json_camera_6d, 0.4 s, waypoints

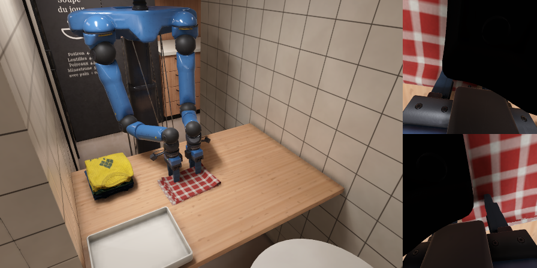R -134 206 1228, 2 89 46, 50 39 -77, 50. L -31 175 1281, 3 89 46, -50 -38 78, 50. Base. Camera 829, 1 -86 -52
{"right": {"position": [-0.134, 0.206, 1.228], "rotation": [0.863, -0.245, 0.441, 0.505, 0.392, -0.769], "gripper": 0.050}, "left": {"position": [-0.031, 0.175, 1.281], "rotation": [-0.865, 0.253, -0.433, -0.501, -0.381, 0.777], "gripper": 0.050}, "base": [0.000, 0.000, 0.000]}

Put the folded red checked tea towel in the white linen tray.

{"right": {"position": [-0.132, 0.211, 1.227], "rotation": [0.863, -0.246, 0.442, 0.504, 0.372, -0.779], "gripper": 0.010}, "left": {"position": [-0.029, 0.180, 1.280], "rotation": [-0.865, 0.251, -0.434, -0.500, -0.361, 0.787], "gripper": 0.010}, "base": [0.000, 0.000, 0.000]}
